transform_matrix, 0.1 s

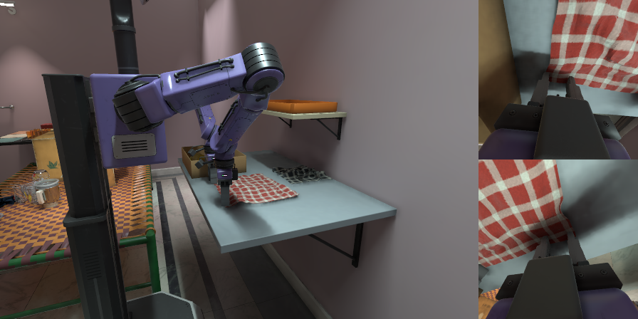R 321 -97 814, 0 0 -100, -30 -95 0, 37. L 341 131 814, 0 0 -100, -10 -100 0, 36. Base. Camera 57 -903 1191, 36 90 -26, 93 -37 -1
right matrix: 0.953 -0.304 0.001 0.321 -0.304 -0.953 -0.003 -0.097 0.002 0.003 -1.000 0.814; gripper: 0.037
left matrix: 0.995 -0.099 0.001 0.341 -0.099 -0.995 -0.001 0.131 0.001 0.001 -1.000 0.814; gripper: 0.036
base: 0.000 0.000 0.000

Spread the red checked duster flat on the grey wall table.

right matrix: 0.952 -0.305 0.002 0.322 -0.305 -0.952 -0.002 -0.095 0.003 0.001 -1.000 0.813; gripper: 0.031
left matrix: 0.995 -0.099 0.000 0.341 -0.099 -0.995 -0.001 0.129 0.000 0.001 -1.000 0.812; gripper: 0.032
